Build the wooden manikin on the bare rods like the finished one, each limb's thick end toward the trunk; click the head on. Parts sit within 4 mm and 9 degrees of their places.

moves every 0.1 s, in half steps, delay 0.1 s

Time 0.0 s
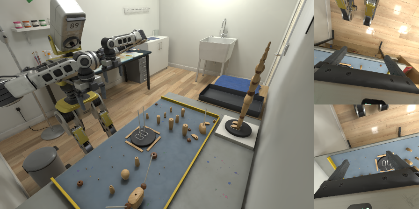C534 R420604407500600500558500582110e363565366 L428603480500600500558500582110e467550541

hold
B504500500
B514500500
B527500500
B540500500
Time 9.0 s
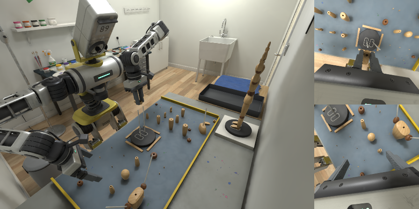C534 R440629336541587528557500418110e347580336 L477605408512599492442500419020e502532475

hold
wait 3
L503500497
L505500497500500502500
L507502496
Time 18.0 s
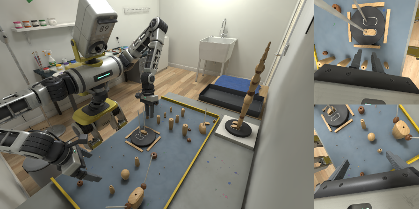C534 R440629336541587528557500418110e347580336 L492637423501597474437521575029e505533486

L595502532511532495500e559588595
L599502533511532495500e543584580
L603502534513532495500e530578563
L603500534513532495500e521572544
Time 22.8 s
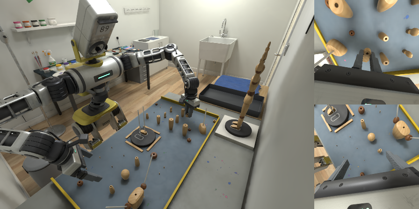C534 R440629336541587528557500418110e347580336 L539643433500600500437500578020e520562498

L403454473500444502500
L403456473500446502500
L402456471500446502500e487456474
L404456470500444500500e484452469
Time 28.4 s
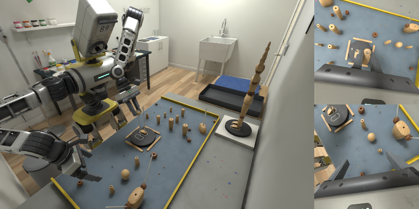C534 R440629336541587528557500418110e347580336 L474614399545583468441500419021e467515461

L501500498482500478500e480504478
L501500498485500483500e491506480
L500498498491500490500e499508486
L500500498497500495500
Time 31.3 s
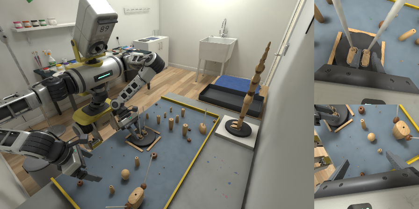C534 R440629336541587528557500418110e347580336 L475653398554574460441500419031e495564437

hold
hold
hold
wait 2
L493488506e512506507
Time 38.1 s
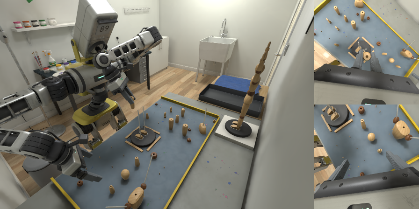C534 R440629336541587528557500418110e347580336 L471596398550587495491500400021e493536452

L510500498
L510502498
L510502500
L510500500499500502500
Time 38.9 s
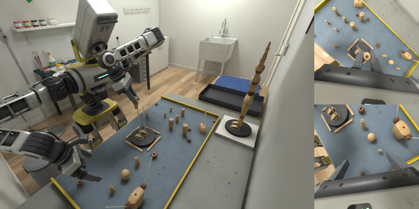C534 R440629336541587528557500418110e347580336 L476596398548588495491499400021e496537455

L508504500500500502500
L506508499
L502510500
L500510500
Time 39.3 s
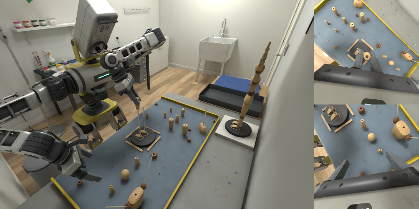C534 R440629336541587528557500418110e347580336 L477598398547588495491500400021e497538455

L500510500
L500510500
L500508500
hold
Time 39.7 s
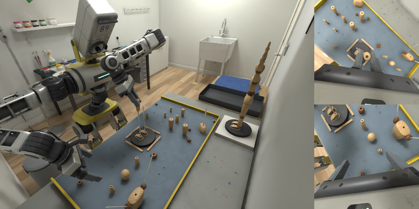C534 R440629336541587528557500418110e347580336 L477600398547588495491500400021e497539454

hold
hold
L500514500500500500508
L500532500
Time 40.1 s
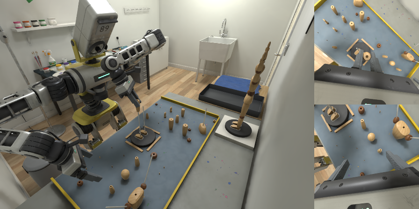C534 R440629336541587528557500418110e347580336 L477601398547588495491499400021e498539454

L500554500
L500568498
L500578500
L500582500
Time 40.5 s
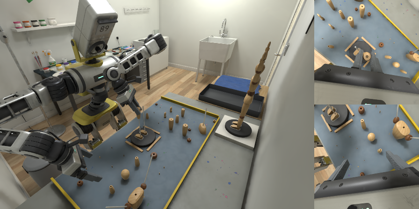C534 R440629336541587528557500418110e347580336 L477615398548588495491500400022e499546450

L500584500
L500584500
L498578500500500500500
L498568500
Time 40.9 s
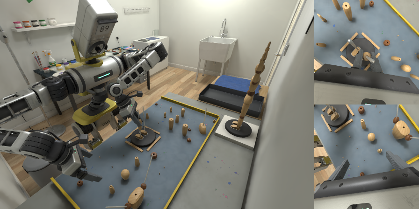C534 R440629336541587528557500418110e347580336 L477634398548588495491500400021e499555444

L500550500
L500534500
L500516500
L500504500
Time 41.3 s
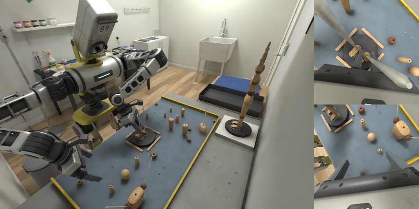C534 R440629336541587528557500418110e347580336 L477642398548588495491500400021e499560442

hold
hold
L500500500500500500510
L500500500500500500508
hold
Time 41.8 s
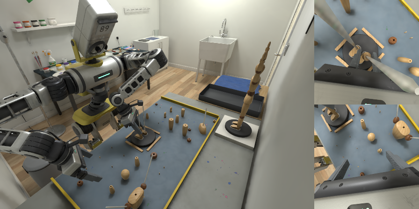C534 R440629336541587528557500418110e347580336 L477642398547588495491500400029e499560442

hold
hold
hold
L492482500
L482464500
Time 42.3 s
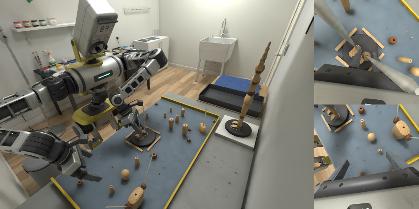C534 R440629336541587528557500418110e347580336 L477641398547588495491500400029e499559442

L472444503e484464500
L468430504
L476412502500502500500
L488398501500504500500
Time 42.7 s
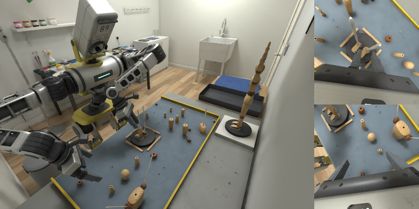C534 R440629336541587528557500418110e347580336 L471628398547588495490500400029e496550444

L496390501502504500500
L502390501502504500508
L515396511500504500500
L533404525500504500500
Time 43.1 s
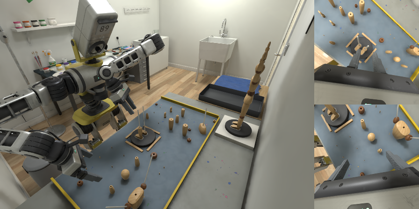C534 R440629336541587528557500418110e347580336 L470604399547588494487500401037e496539452

L553422540500506498500
L567442555500506498500e526466599
L577462563500506500500e529476608
L581478569500506500500
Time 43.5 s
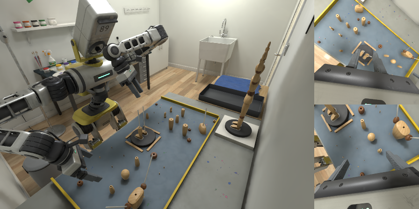C534 R440629336541587529557500418110e347580336 L483588409548587491483499402037e503533473

L585492570501504498500
L585498570501504498500
L585498568500504500500
L585500570500504500500
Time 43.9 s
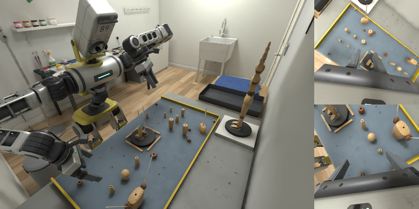C534 R440629336541587529557500418110e347580336 L501586424548587489479500402037e511540496

L585506570501504498500
L583512570501504498500e501548597
L580526567500504500500e494552592
L575542562500506500500
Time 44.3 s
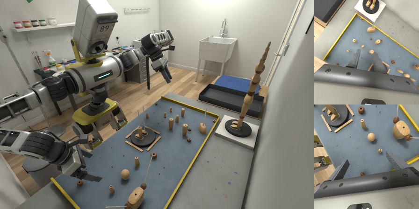C534 R440629336541587528557500418110e347580336 L520588439547587488475500403037e512552518

L564562552500506498500
L552580543500506498500
L536596530501506498500
L523604519501506498500
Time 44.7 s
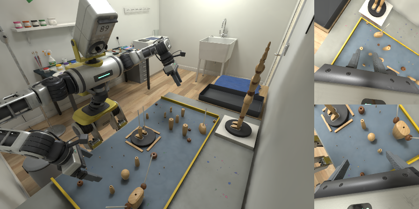C534 R440629336541587528557500418110e347580336 L533603450547587485471500404037e510565530

L510606508500504500500
L502606501500504500500
L500602500500504500500
L500592500498504500500
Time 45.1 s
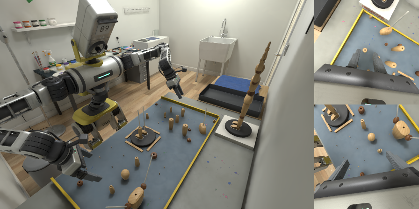C534 R440629336541587528557500418110e347580336 L535627452547587484467501406037e510574532

L500568500
L500544500500502498500
L500520500
L500506500
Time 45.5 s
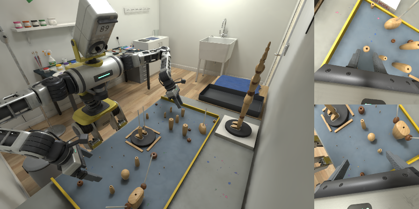C534 R440629336541587528557500418110e347580336 L535640452547586483465500406037e511577532

hold
hold
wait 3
L506510499
L511522495e506500490
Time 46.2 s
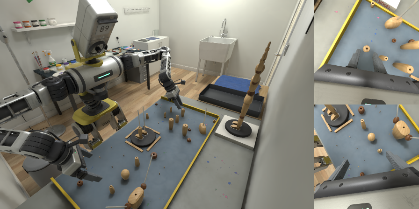C534 R440629336541587528557500418110e347580336 L536641451547586483465500406037e511577531

L517534494e510500481
L523536492
L517532494
L511522495
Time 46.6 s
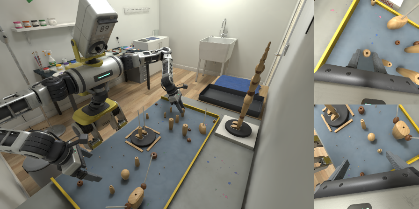C534 R440629336541587528557500418110e347580336 L540649450547586483465500406037e513578528

L506510499
hold
L500500500
L500500500500500500463
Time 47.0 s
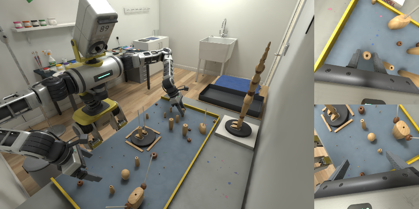C534 R440629336541587528557500418110e347580336 L541650450547586483465500406037e513578527

hold
hold
hold
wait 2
L500482500
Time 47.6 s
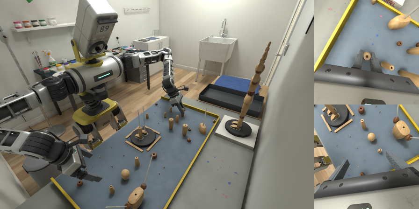C534 R440629336541587528557500418110e347580336 L541650450547586483465500406021e513578527

L497460497500502500500
L483440488500512502500
L465430476500522502500
L445430460500536500500
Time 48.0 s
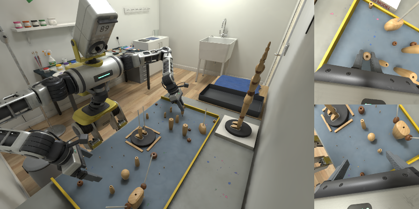C534 R440629336541587528557500418110e347580336 L538640448545587480459500409021e512575529

L427436448500546500500e503476489
L420440444500550500500e506468484
L420442444500552500500
L421442446500552500500
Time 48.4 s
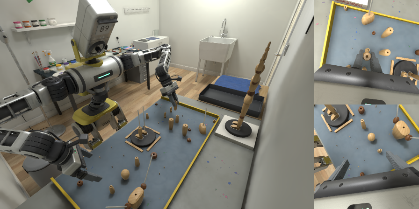C534 R440629336541587528557500418110e347580336 L522626437536587466431500428021e513569526

L421440446500550500500
L419440446500550500500
L419442446500552502500
L419442448499552502500e505458453
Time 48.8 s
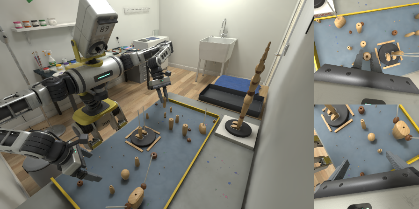C534 R440629336541587528557500418110e347580336 L504613425521587455409501460021e515562517

L419442448498550500500e504456450
L424444453500546500500
L434452459500542502500
L451464469499532502500
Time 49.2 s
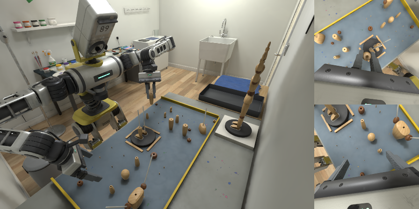C534 R440629336541587528557500418110e347580336 L487600414503587451400501495021e516554506

L468476479498520500500
L483488490500510500500
hold
hold
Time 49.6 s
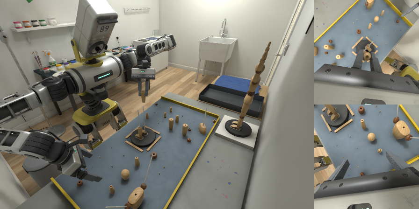C534 R440629336541587528557500418110e347580336 L481596410495587451400500509021e516553502

hold
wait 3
L501500498
L500500494
L500502490502500500500
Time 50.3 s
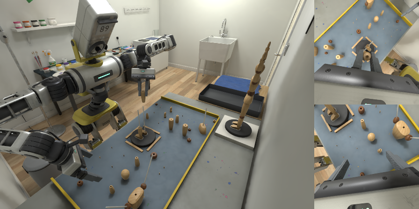C534 R440629336541587528557500418110e347580336 L481596410495587451400500509021e516553501

L499502488
L500500490
L500500490502500500500
L500502490
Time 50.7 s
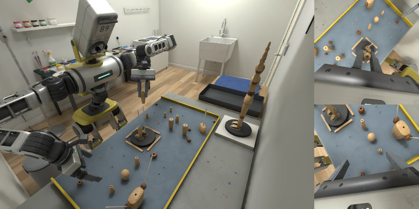C534 R440629336541587528557500418110e347580336 L481596408496587451400500509021e516552498

L499502488
L499500488
L498500490502500500500
L498504492
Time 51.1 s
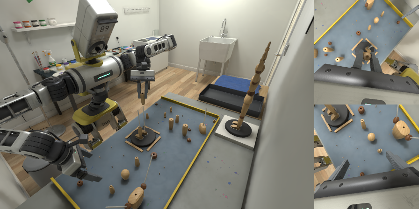C534 R440629336541587528557500418110e347580336 L481596405496588452400500509021e516551495

L500506494
L501508496
L500510498
L500512500
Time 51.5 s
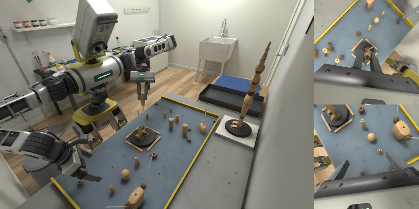C534 R440629336541587528557500418110e347580336 L480598404496588453400500509021e517552494

L500512500
L500508500
hold
hold
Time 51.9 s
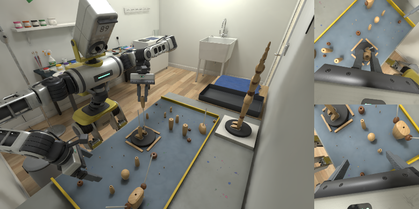C534 R440629336541587528557500418110e347580336 L480600404496588453400500509021e517553493

L500516502500500500508
L500534502
L500552500
L500568498e508522490
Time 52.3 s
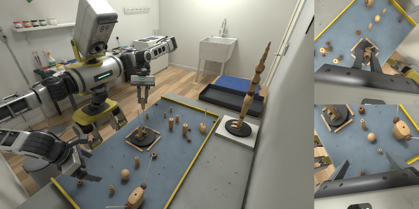C534 R440629336541587528557500418110e347580336 L480605404496588453400500509021e518556493

L500578500e508526490
L500582500
L500584500
L500584500
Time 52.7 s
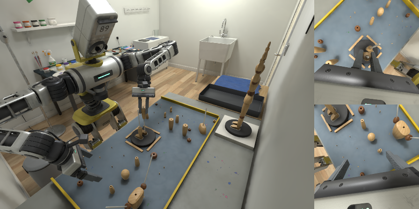C534 R440629336541587528557500418110e347580336 L480622404496588453400500509021e520563490

L500578502
L500570500
L500552500e504524491
L500534500
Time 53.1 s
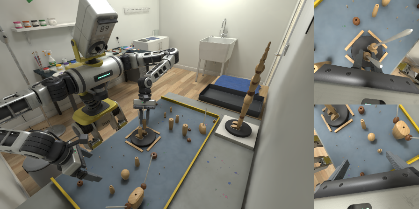C534 R440628336541587528557500418110e347580336 L480639404496588453400500509021e521572488

L500516500
hold
hold
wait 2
L500500500500500500510
